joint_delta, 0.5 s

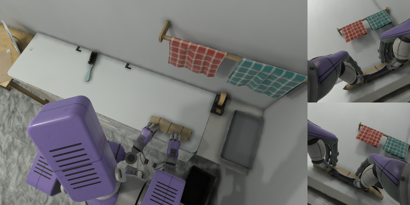R joints -14 12 -14 107 27 19 -15, 366 -113 833, 77 23 -60, 62 -1 79, 11, tips 16 33 124, 21 60 125, 4 57 125, -13 61 121. L joints 32 29 -85 101 -80 -70 116, 367 -12 834, 76 -25 -60, -62 0 -79, 4, tips 15 -37 125, 21 -54 126, 4 -58 125, -13 -58 122. Torso joints 484. Base. Camera 144 -190 1965, 30 21 -93, 39 -92 -8

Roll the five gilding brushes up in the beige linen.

R500502496491498511503489t499508500i500490500m500490500r500491500 L496496497488488496509496t500490500i500507498m500510500r500511500 B500500500
